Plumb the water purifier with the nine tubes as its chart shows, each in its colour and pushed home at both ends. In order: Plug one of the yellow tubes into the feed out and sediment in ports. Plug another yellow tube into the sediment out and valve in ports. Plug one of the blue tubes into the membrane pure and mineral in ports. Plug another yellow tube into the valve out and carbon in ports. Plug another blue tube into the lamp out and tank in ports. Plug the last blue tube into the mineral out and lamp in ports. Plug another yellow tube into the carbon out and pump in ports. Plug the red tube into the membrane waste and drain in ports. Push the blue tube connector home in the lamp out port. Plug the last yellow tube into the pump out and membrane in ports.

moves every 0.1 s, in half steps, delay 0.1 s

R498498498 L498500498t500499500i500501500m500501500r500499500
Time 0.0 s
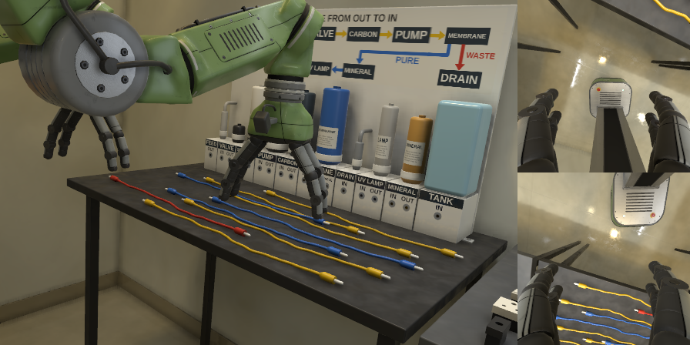C512 R510547423500600500406500534126t518426647i518574647m482574647r482426647e457502369 L422547467500600500594500465126t518574647i518426647m482426647r482574647e371499410

R498498502t500506500i500494500m500494500r500506500 L498498500500492500500t500494500i500506500m500506500r500494500
R493498507t500512500i500489500m500489500r500511500 L495498503500480500500t500488500i500512500m500512500r500488500
R490498513t500511500i500489500m500489500r500511500 L493498507500468500500t500489500i500511500m500511500r500489500
R488498516t500509499i500490499m500490499r500510499 L493498509500460500500t500491500i500511500m500511500r500489500
R487498518t500506500i500489500m500489500r500511500 L490498511500454500500t500494500i500511500m500511500r500489500
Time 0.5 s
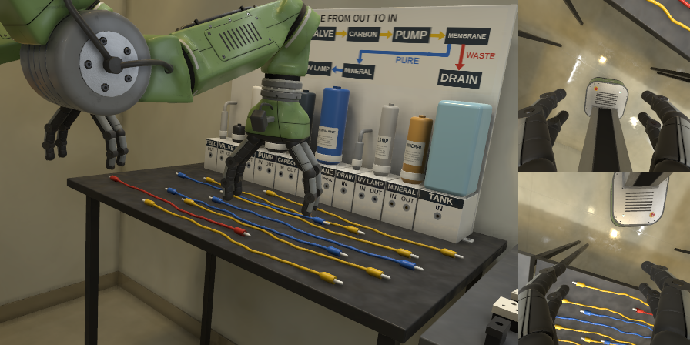C512 R508547425500600500406500534108t518438647i518562647m482562647r482438647e458502369 L421547468500600500598500482107t518561647i518439647m482439647r482561647e371500411

R485498518t500505500i500489500m500489500r500511500 L490498511500450500500t500495500i500511500m500511500r500489500
R485498518t500505500i500488500m500488500r500512500 L490498511500450500500t500495500i500511500m500511500r500489500
R485498518t500507500i500489500m500489500r500511500 L490498513502452500500t500493500i500511500m500511500r500489500
R487498518t500508500i500489500m500489500r500511500 L490498511502452500500t500492500i500511500m500511500r500489500
R487498520t500508500i500488500m500488500r500512500 L491498509500452500500t500492500i500511500m500511500r500489500
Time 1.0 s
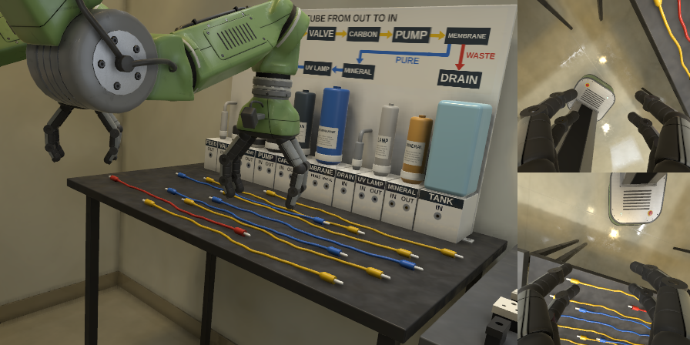C512 R505547430500600500406500534080t518448647i518545647m482545647r482455647e459502370 L418547471500600500597500526080t518551647i518455647m482455647r482545647e372502412

R487496520t500509500i500488500m500488500r500512500 L492498511500452500500t500491500i500512500m500512500r500488500
R485498518t500509500i500488500m500488500r500512500 L490498511500452500500t500491500i500512500m500512500r500488500
R485498518t500509500i500488500m500488500r500512500 L490498511500452500500t500492500i500512500m500512500r500488500
R485498518t500511500i500493500m500493500r500507500 L490498511500452500500t500489500i500507500m500507500r500493500
R487498518t500512500i500494500m500494500r500506500 L490498511500452500500t500488500i500506500m500506500r500494500
